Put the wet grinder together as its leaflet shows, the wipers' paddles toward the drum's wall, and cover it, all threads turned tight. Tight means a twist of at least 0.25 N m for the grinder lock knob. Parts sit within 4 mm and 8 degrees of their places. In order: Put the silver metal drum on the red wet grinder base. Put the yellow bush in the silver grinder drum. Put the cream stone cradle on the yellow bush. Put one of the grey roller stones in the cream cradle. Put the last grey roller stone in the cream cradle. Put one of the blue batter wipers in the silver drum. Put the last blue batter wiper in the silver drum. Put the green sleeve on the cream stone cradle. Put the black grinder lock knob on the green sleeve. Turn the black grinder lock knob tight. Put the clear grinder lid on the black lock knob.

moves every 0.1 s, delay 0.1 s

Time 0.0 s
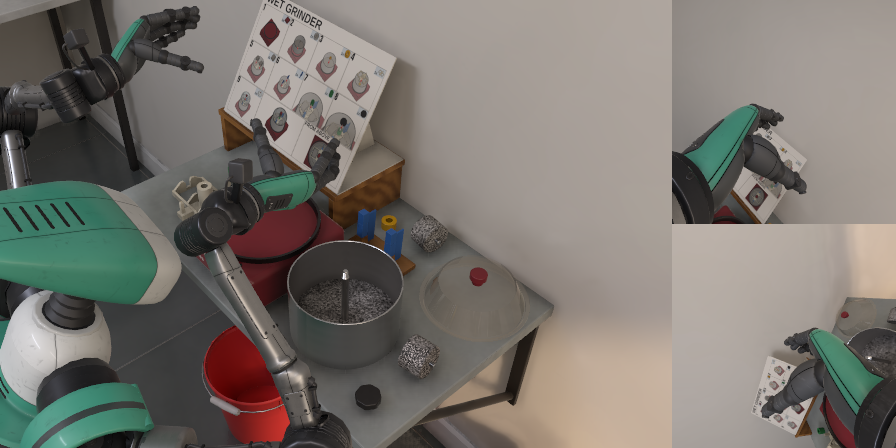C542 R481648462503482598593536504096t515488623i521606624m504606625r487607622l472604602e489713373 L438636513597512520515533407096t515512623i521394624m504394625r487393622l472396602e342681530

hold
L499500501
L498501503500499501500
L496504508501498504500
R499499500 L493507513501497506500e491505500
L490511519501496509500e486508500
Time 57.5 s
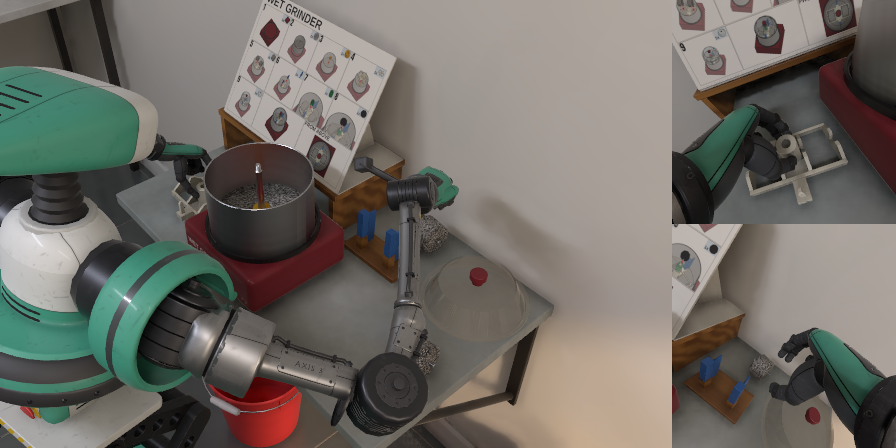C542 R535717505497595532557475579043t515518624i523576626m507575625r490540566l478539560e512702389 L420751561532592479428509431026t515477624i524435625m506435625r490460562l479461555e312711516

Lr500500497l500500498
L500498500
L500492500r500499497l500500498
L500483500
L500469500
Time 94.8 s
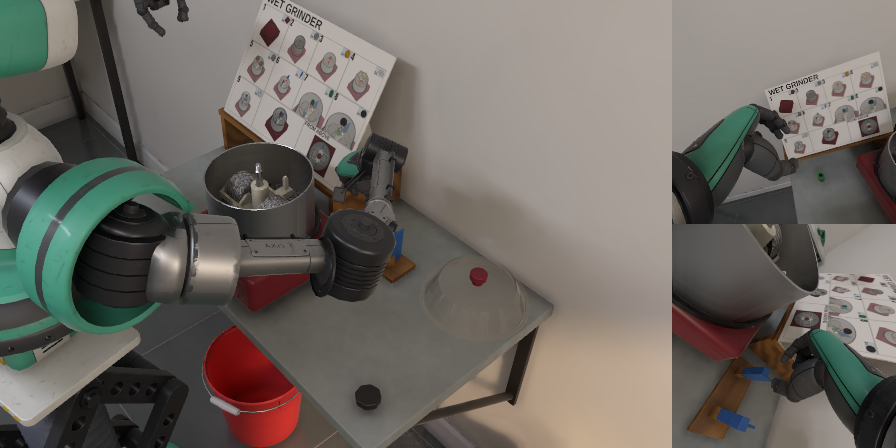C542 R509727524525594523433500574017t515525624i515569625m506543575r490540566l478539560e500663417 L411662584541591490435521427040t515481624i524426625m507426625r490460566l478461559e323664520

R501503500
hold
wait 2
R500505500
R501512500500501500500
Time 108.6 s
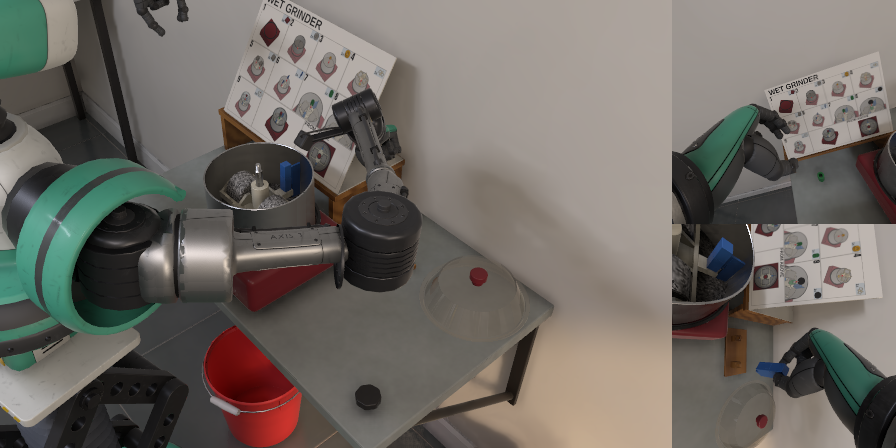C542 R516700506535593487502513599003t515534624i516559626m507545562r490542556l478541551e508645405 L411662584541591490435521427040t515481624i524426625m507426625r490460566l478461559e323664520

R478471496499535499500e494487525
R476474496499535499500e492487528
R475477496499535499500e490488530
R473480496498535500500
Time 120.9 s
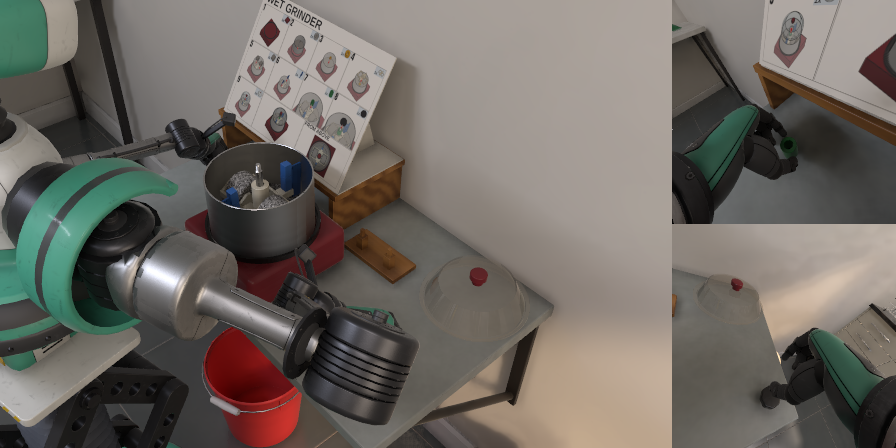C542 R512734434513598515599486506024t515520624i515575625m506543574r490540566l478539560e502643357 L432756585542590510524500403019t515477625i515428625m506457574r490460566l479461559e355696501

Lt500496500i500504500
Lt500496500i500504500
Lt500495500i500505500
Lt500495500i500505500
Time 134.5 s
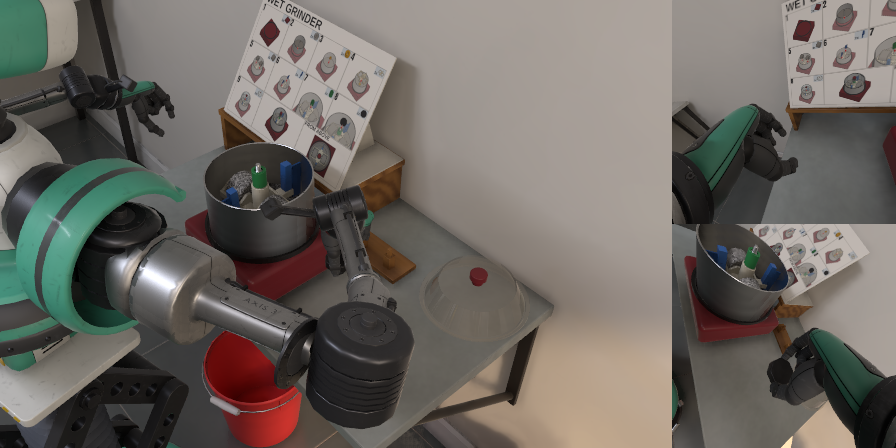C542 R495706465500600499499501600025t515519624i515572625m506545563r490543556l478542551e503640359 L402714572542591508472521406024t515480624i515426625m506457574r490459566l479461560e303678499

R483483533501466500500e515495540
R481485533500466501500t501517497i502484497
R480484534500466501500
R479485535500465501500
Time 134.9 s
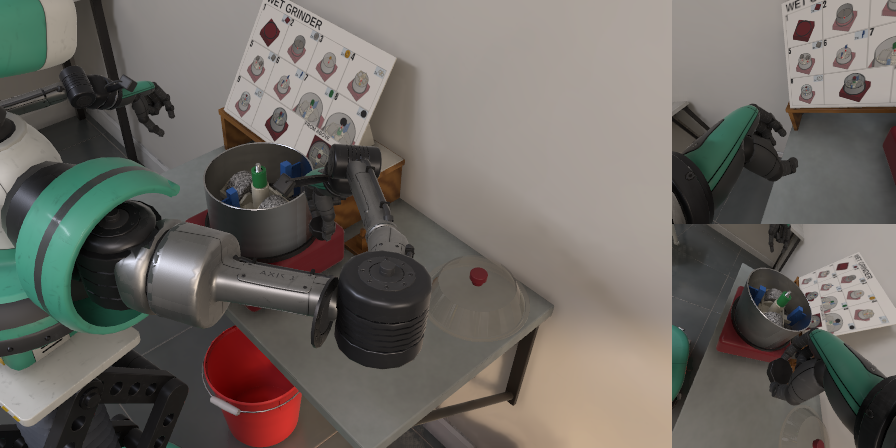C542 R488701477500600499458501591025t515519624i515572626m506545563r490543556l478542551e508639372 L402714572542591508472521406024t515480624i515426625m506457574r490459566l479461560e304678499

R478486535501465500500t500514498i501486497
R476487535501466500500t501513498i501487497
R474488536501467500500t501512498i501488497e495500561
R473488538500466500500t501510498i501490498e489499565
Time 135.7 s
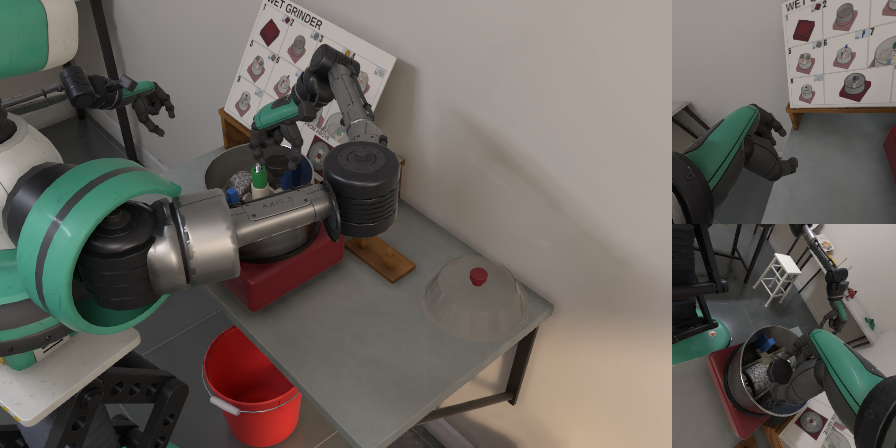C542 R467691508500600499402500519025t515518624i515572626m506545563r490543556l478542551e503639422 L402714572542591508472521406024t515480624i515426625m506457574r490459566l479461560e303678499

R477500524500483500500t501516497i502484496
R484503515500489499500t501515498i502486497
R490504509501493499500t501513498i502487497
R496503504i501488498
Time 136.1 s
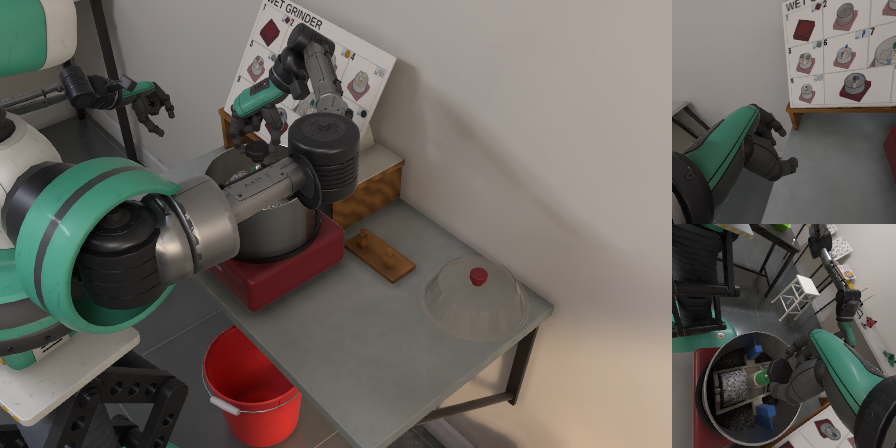C542 R458692517500600500400500495025t515519625i515572626m506545563r490543556l478542551e491640440 L402714572542591508472521406024t515480624i515426625m506457574r490459566l479461560e304678499

R499501502500499500500t501512498i501489498
hold
Rt501510498i501490498
hold
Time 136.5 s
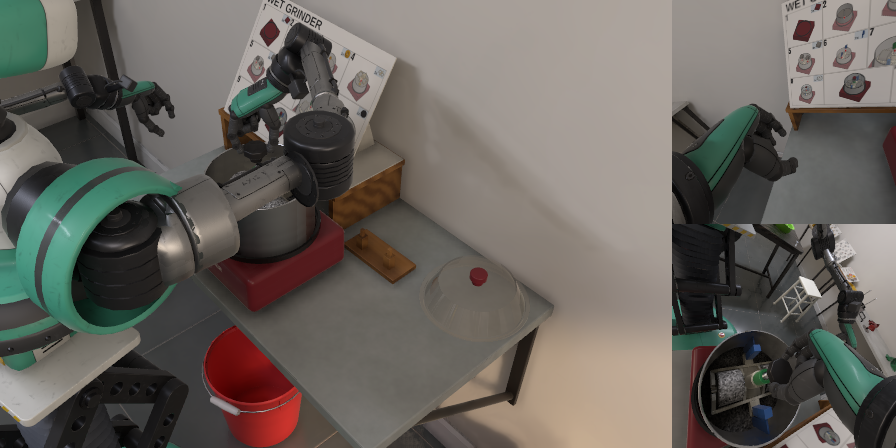C542 R458692518500600500400500494025t515519624i515573626m506545563r490543556l478542551e490641441 L402714572542591508472521406024t515480624i515426625m506457574r490459566l479461560e303678499

hold
R501500499t500513498i501488497
R502500497t501515498i502486497
R502501496t501516497i502485497
R502502496t501518496i502483496
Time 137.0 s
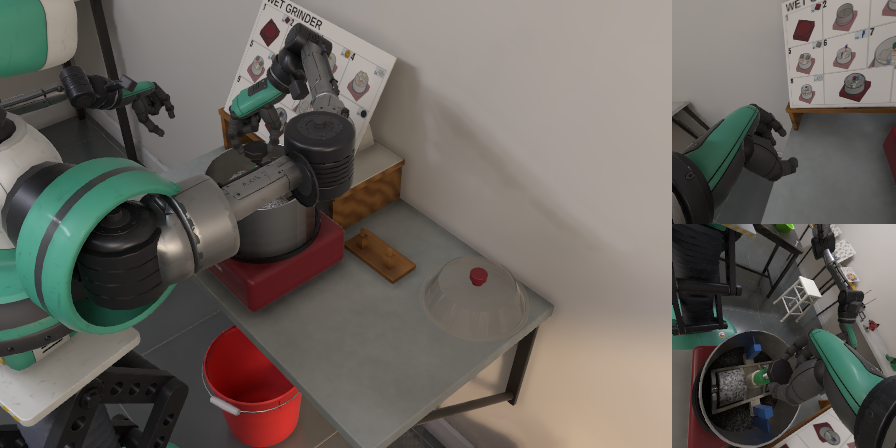C542 R458692517500600500400500494025t515518624i515572625m506545563r490543556l478542551e490641441 L402714572542591508472521406024t515480624i515426625m506457574r490459566l479461560e303678499

R501504498
R500505499t501517497i502484496
R500505500t501516497
R500505500
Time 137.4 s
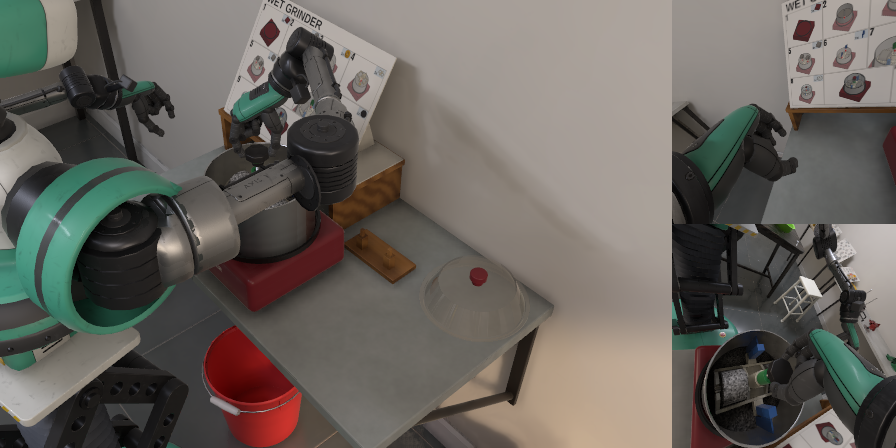C542 R459694516500600500400500494025t515519624i515572625m506545563r490543556l478542551e491641440 L402714572542591508472521406024t515480624i515426625m506457574r490459566l479461560e303678499

R500505500
R500504499
R500503499
Rt502518496i502482496
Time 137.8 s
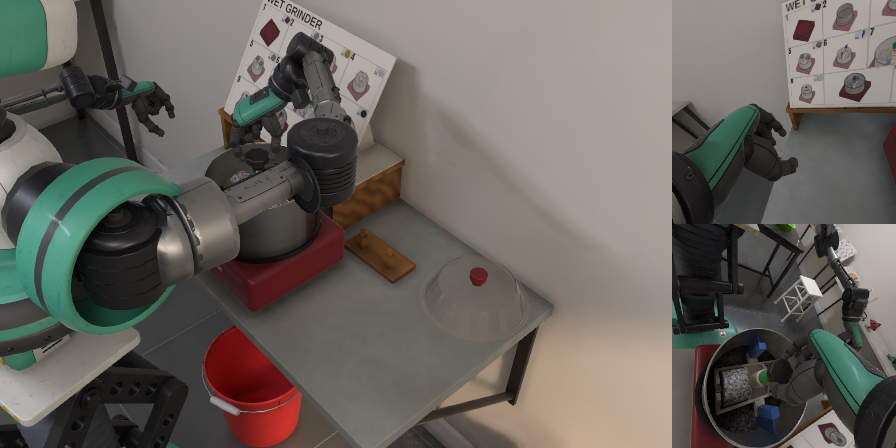C542 R459696516500600500400500494025t515519624i515572625m506545563r490543556l478542551e491642440 L402714572542591508472521406024t515480624i515426625m506457574r490459566l479461560e303678499

hold
hold
R500501500500503500500t502517497i502483496
R500500499500509500500t501516497i501484496
R501500500500527500500i501485497e519496477
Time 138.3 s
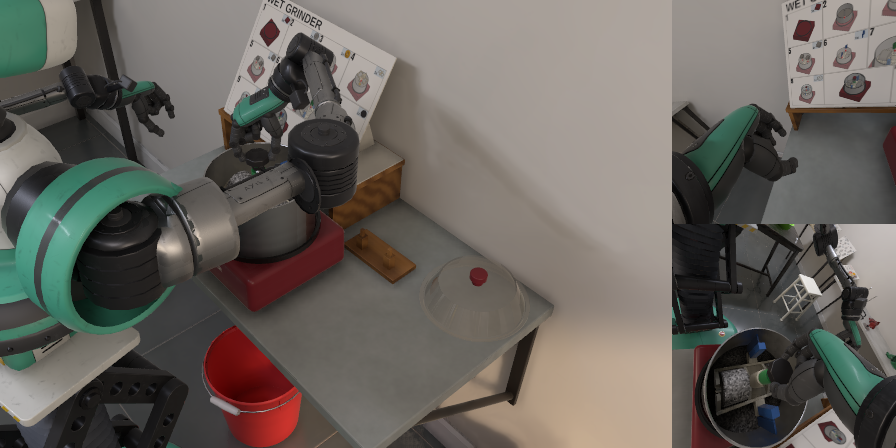C542 R459696516500600500400500497025t515519624i516572625m506545563r490543556l478542551e491643439 L402714572542591508472521406024t515480624i515426625m506457574r490459566l479461560e304678499

R501500500500546500500t502515498
R502500500500556500500i502486497e528485458
R502501500500556500500t501513498i501486497e521474463
R502501500500550500500t501510498i501487497
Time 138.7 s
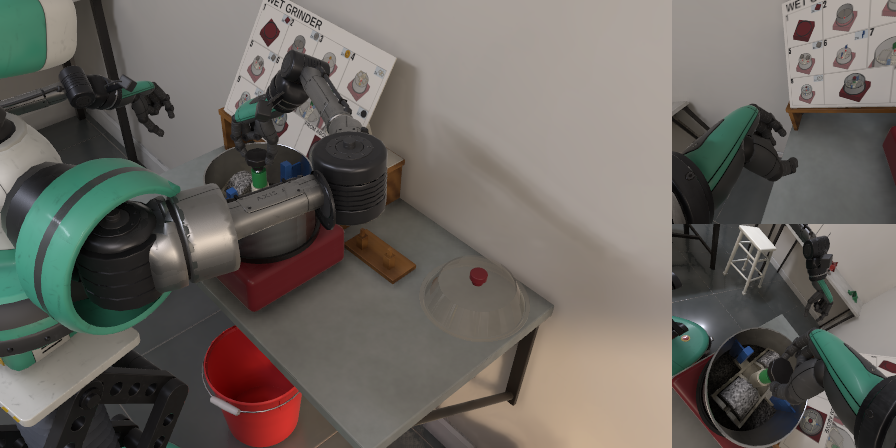C542 R459696517501600499417501556024t515520624i515574626m506545563r490543556l478542551e500639428 L402714572542591508472521406024t515480624i515426625m506457574r490459566l479461560e303678499

R502501499501544500500t501509499i501487498e505468485
R502501499501540500500
R502501499500538500500t501512498i501485497
R502502498500538500500t501511498e498489501
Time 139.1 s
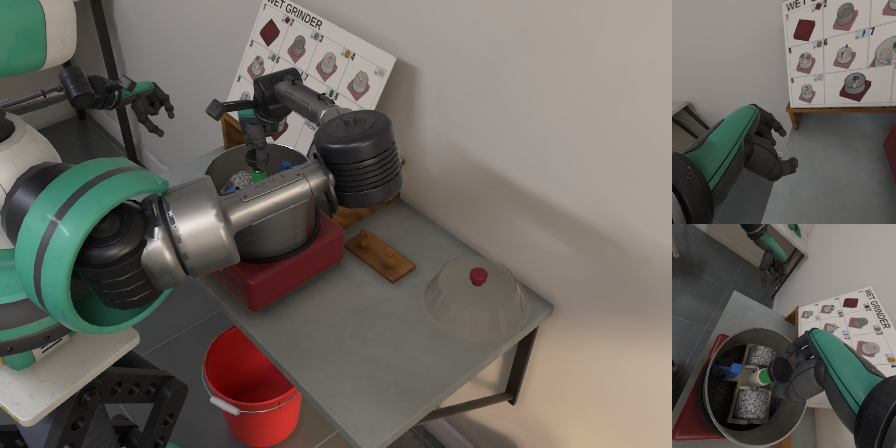C542 R458695517500600500470500595024t515521625i515575626m506545563r490543556l478542551e502624421 L402714572542591508472521406024t515480624i515426625m506457574r490459566l479461560e303678499

R502502498500538499500t500509498i501486497
R503502499500544499500t501507499i502487498
R503501499499551499500t500507499i502485498
R503501499499556499500t499513498i502479496e479495533
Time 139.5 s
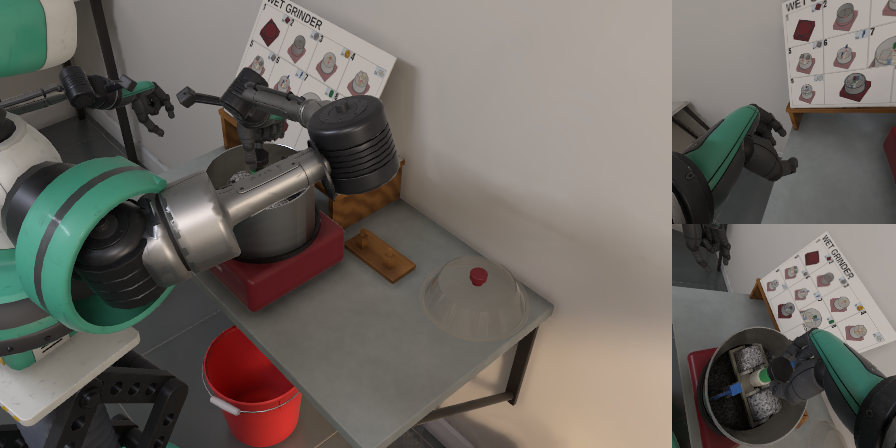C542 R458695517499600500520500598024t517521624i515575626m506545563r490543556l478542551e501623423 L402714572542591508472521406024t515480624i515426625m506457574r490459566l479461560e303678499

R502501499499558498500t499515497i502478495
R502501498499559498500t499514497i502480496
R502501497499560499500t498513497i501484497e466506540
R502501497499560499500t498510498i501486498
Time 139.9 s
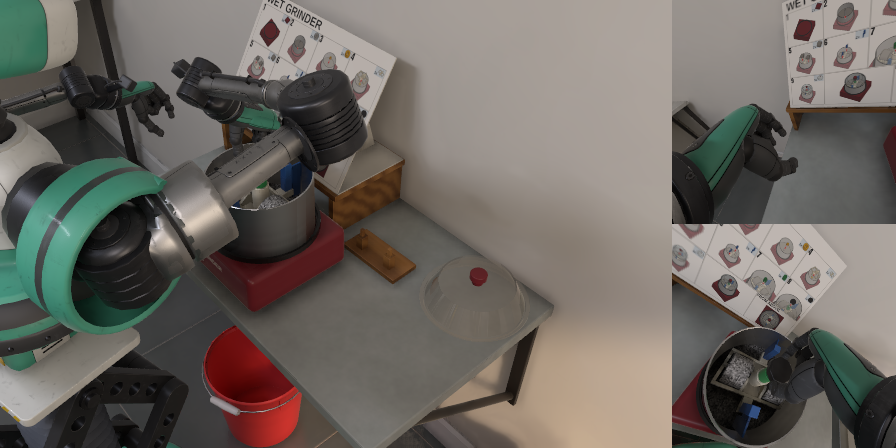C542 R459695517499600501590501544025t517519625i515573626m506545563r490543556l478542551e488624441 L402714573542591507472521406024t515480624i515426625m506457574r490459566l479461560e303678499

R501501497499560499500t498510498i501489498
R500501497499559499500t498509498i501491498e465521531
R500501498499559499500t498508499i500493499m500500501r500500501l501500501
R500501498499559499500m500499502
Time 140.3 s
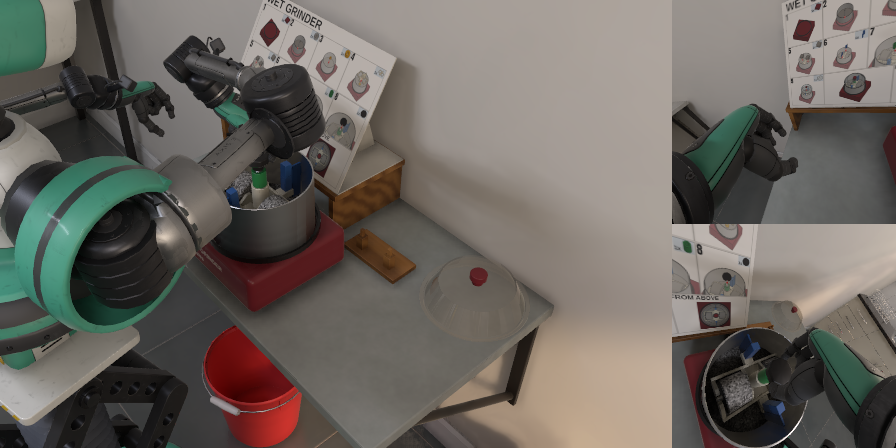C542 R459696517500600501593501463026t515518624i516572626m506545563r490543556l478542551e475631453 L402715572542591507472521406024t515480624i515426625m506457574r490459566l479461560e304678499

R499500497498559500500t499513498i500490498r500500501e465510519
R499501498499543500500t500506499i500495499m500500499
R499500498499518500500t501500500i501501500r500500499l500500499
R499501498499487500500t501499500
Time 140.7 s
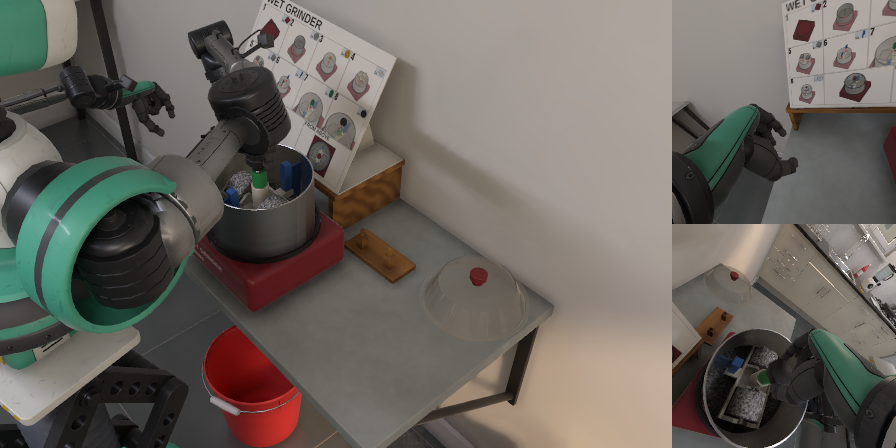C542 R459696517501600500558500419026t514517624i515572626m506545564r490543557l479542552e466634458 L402714572542591508472521406024t515480624i515426625m506457574r490459566l479461560e304678499

R500500498499461500500t501499500i500502500e522497489
R500500499500446500500t500498500i500503500e529485484
R500499500500442501500t500497500i500504500
R500499499500442500500t499496500i499506500m500499505r500498503l500500503e530474477
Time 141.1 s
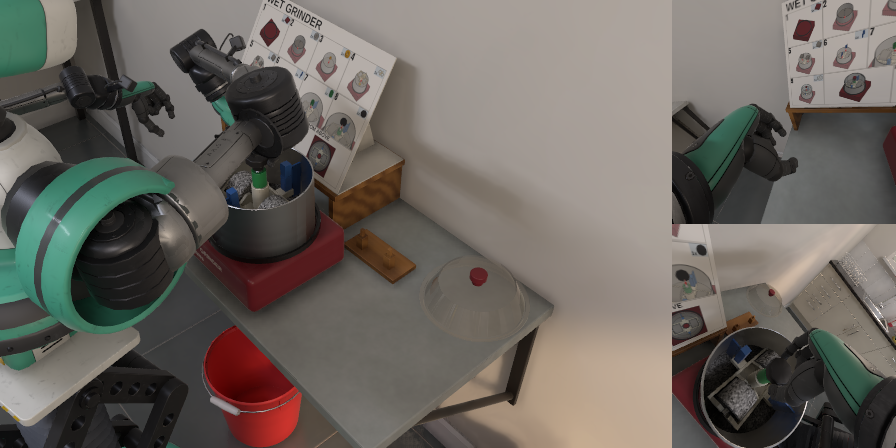C542 R459696517500600500596500471032t516514624i516576626m506545563r490542556l478542551e475629452 L402714572542591508472521406024t515480624i515426625m506457574r490459566l479461560e303678499

R500500499500442500500t499499500m500500506r500498506l500499503
R500500499500442500500m500500506r500500505l501498506
R500499499500442501500m500500506r500500503l500499503
R500499499500442501500t500501500m500499505r500500502
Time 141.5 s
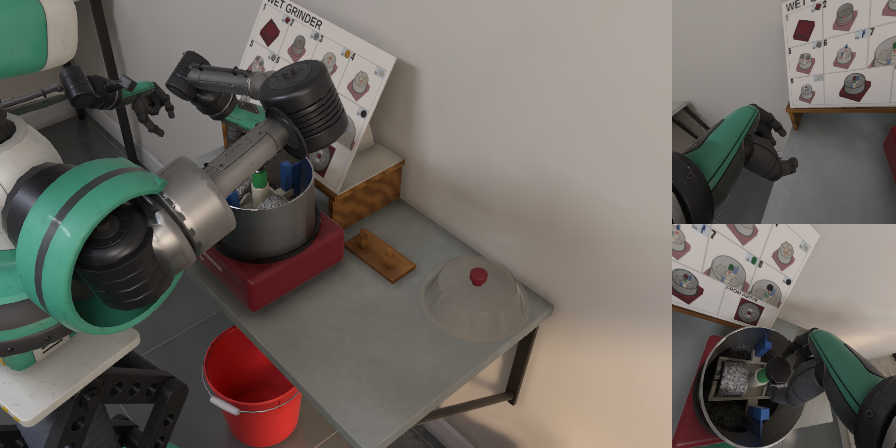C542 R459696516500600500586500551035t515513624i515580626m506544571r490541562l478540556e489623440 L402714572542591508472521406024t515480624i515426625m506457574r490459566l479461560e303678499

R500499499500442501500r500500502l500500502e531498460
R500500500500443501500r500500502
R500500500500445501500m500500501r500500502e521502466
R500501500500449501500r500500502l500500501
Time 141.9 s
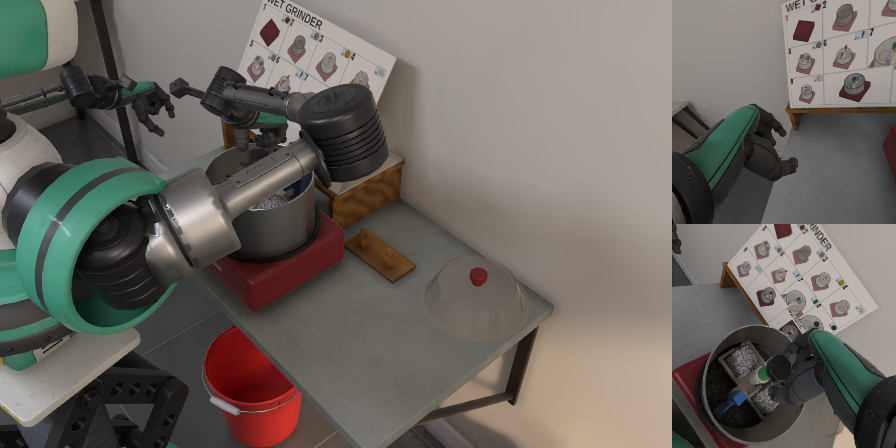C542 R459696516501600499532501595034t515513624i515580626m506543574r490541564l478540558e498622428 L402714572542591508472521406024t515480624i515426625m506457574r490459566l479461560e303678499

R501499501501455501500
R501500501501459502500r500499501
R501499502500461502500l501499501
R501499502500462501500e504530500
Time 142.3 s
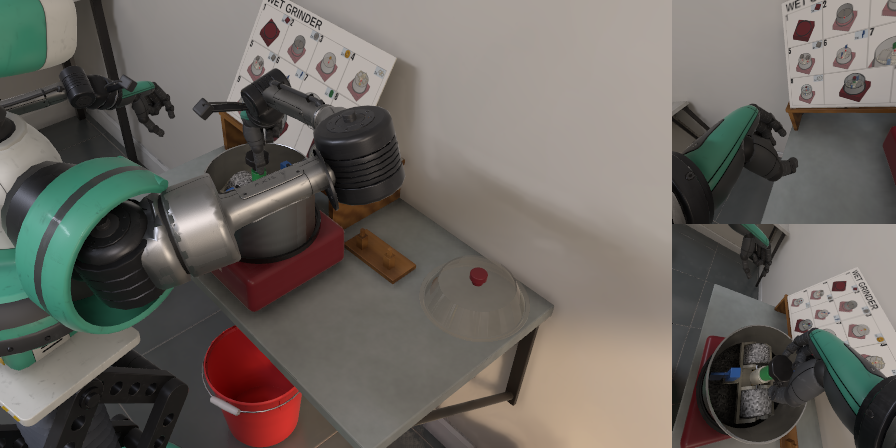C542 R459696516501600500463501593034t515513624i515581626m506543574r490540566l478540559e503627420 L402714572542591508472521406024t515480624i515426625m506457574r490459566l479461560e304678499

R500499501500461501500
R500500500500458501500e496539512
R500499500500451501500
R500501500500446501500
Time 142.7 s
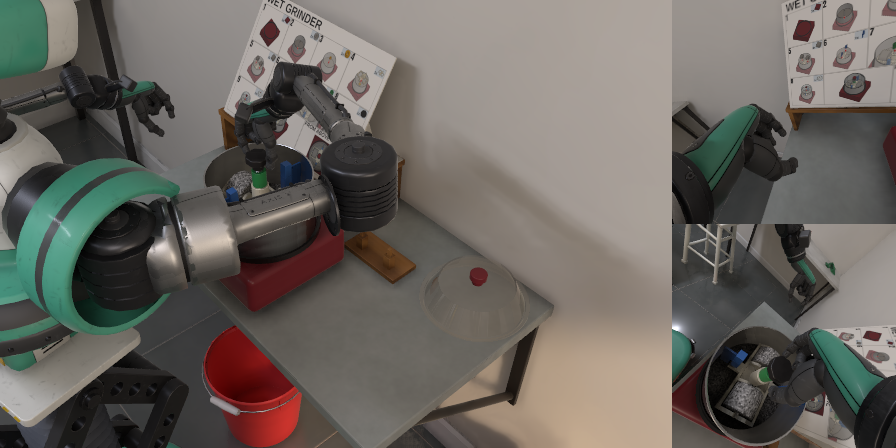C542 R459696516501600500417501556034t515513624i515581626m506543574r490540566l479539559e501641425 L402714572542591508472521406024t515480624i515426625m506457574r490459566l479461560e303678499

R499499501500443501500e470510544
R499500501500441500500t500504500i500496500
R499499501500441499500t500505500i500495500
R499500500499450499500t500505500i500495500
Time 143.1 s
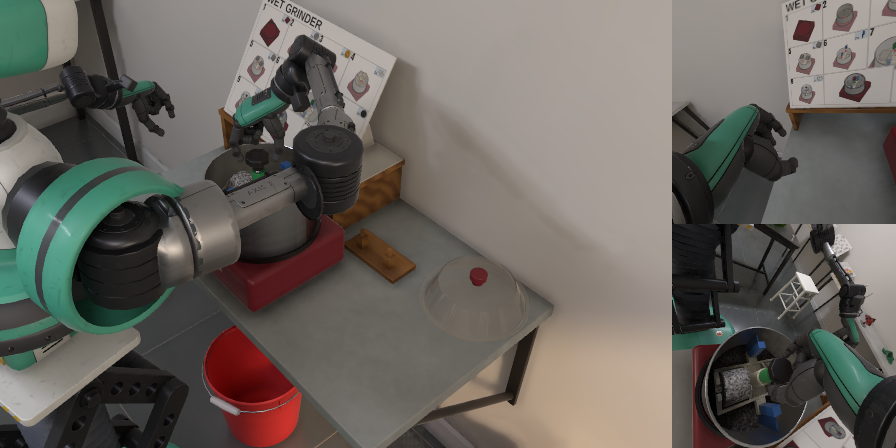C542 R459696516499600501401500488031t515515625i515578626m506543574r490540566l479539559e492644438 L402714572542591508472521406024t515480624i515426625m506457574r490459566l479461560e303678499

R499499500499471499500t500504500i500495500
Rt500501500
R501499499500498499500t500514497i501486497m500500498r500501498l500500499
R501499499t501526493i503475492m500500497r500500497l500500497
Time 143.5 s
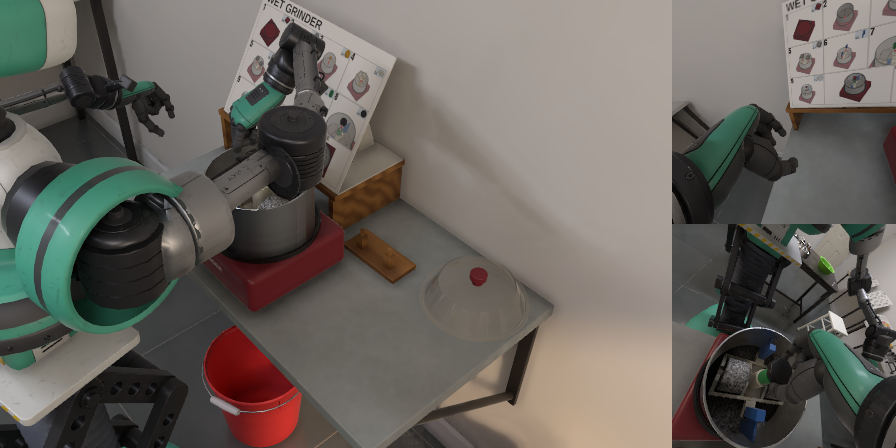C542 R459696516499600500411499454026t516518625i515574626m506543574r490540566l479539559e480644449 L402714572542591508472521406024t515480624i515426625m506457574r490459566l479461560e304678499

Rt502529492i504472491m500500497r500500497l501500497
R500499500500501499500t502523494i504477493m500500497r500500497
R500499500500504499500t501521495i503480495m500500497r500500497l501501498
R501499500500514499500t501518496i502482496m500500497r500500497l500500498e513497490
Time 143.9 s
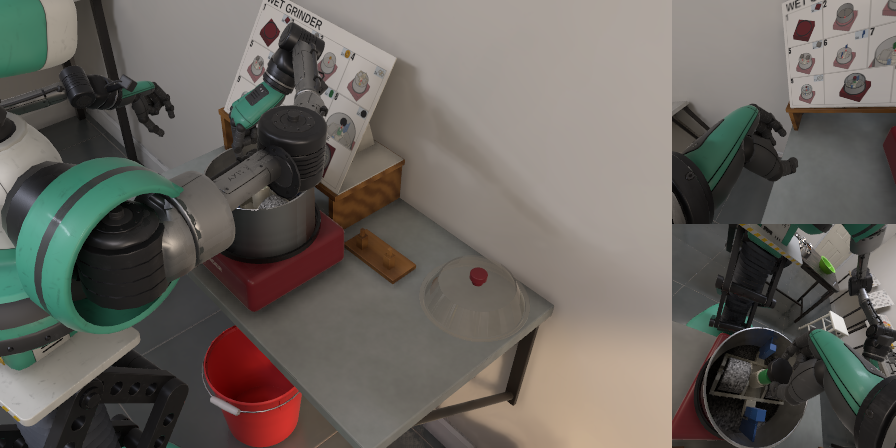C542 R459696516500600500411500454024t516519624i515572625m506543570r490540562l479539556e480644449 L402714572542591508472521406024t515480624i515426625m506457574r490459566l479461560e303678499

R501500499500534500500t501515497i502485497m500500497r500500497l500500498
R501500499500550500500t501513497i501487497m500500497r500500497l500500498e543501458
R501500499500558500500t501511498i501488498m500500497l500501498
R501500499500559500500t502511498m500500497r500501498l500501498e537494452
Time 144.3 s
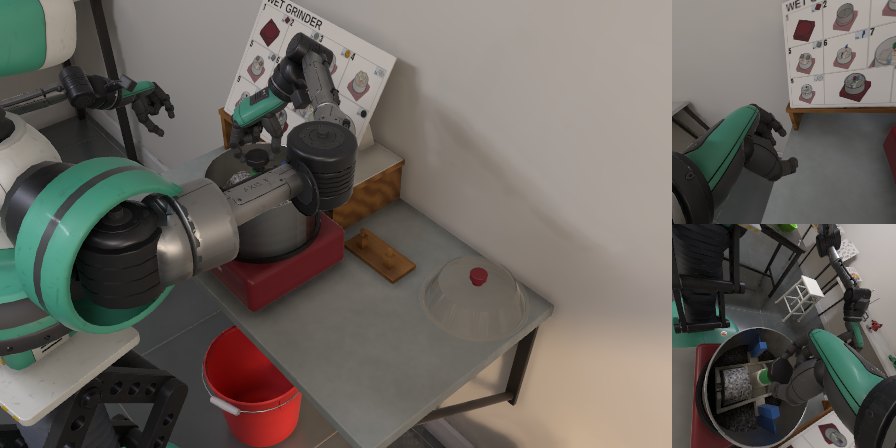C542 R459696516501600499400501503024t514520624i515573625m506544566r491540558l479540553e490644440 L402714572542591508472521406024t515480624i515426625m506457574r490459566l479461560e303678499

R501500499501558500500t503513498i502484497m500501498
R501500499501555500500t503515497i502482496m500501498r499501499l500501499e521476464
R502500499501550500500t503514497i502483496m500501499r499501499
R502501499501545501500i501483496l500501499e506470485
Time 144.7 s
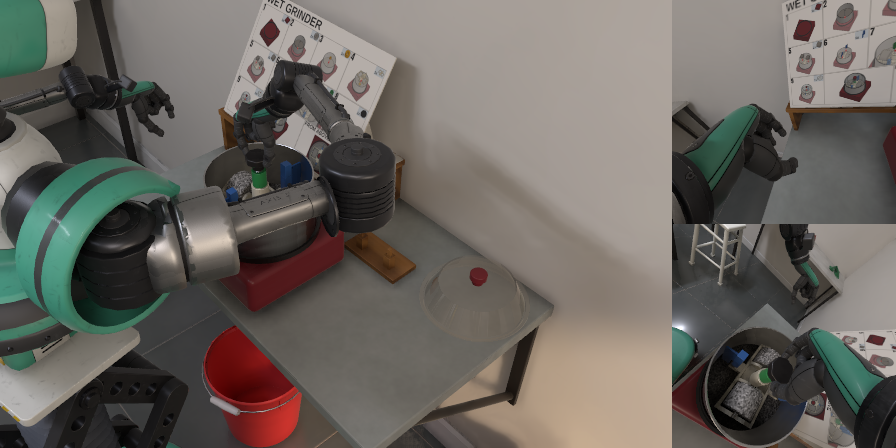C542 R459696517501600500438501578024t515521624i516574625m506545563r490541557l478541551e503636421 L402714572542591508472521406024t515480624i515426625m506457574r490459566l479461560e303677499

R502501499500541500500r500502499
R502501498500540500500t502516497i502480495e496470501
R502501498499540499500t501517496i502478494
R502501498499542499500i502477494
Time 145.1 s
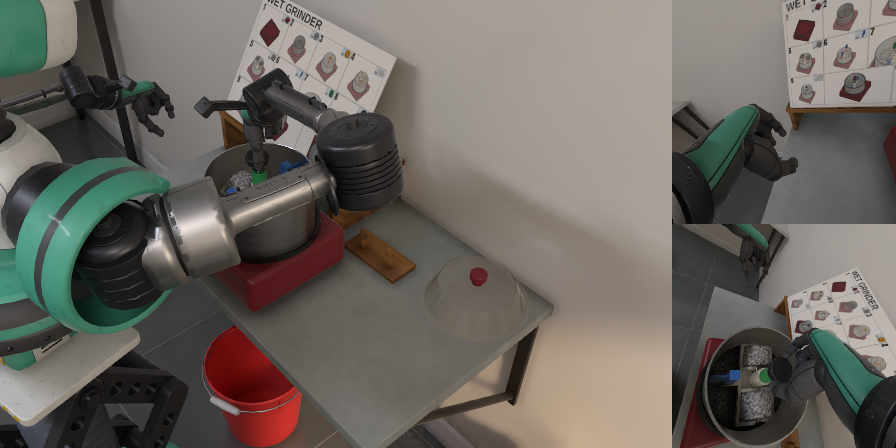C542 R459696517499600500483500598023t516521624i515575625m506545563r490543556l478542551e503627420 L402714572542591508472521406024t515480624i515426625m506457574r490459566l479461560e303678499

R502501498500548499500i502478495
R502501498500555499500e483496529
R502501498500558499500
R502501498499559499500e470501542
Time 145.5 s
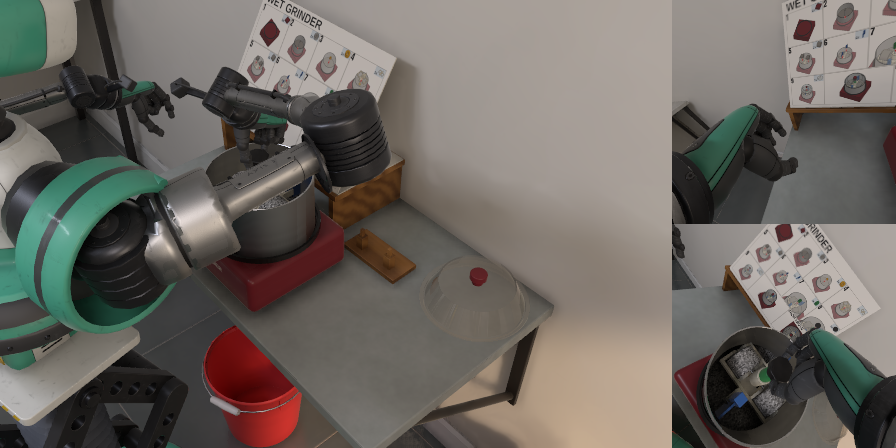C542 R459696517499600500549500587023t518521624i515575625m506545563r490543556l478542551e499624427 L402714572542591508472521406024t515480624i515426625m506457574r490459566l479461560e303678499

R502501498499560499500
R502500498499560499500e464508540
R501500498499559499500t498518496
R501500498499559499500
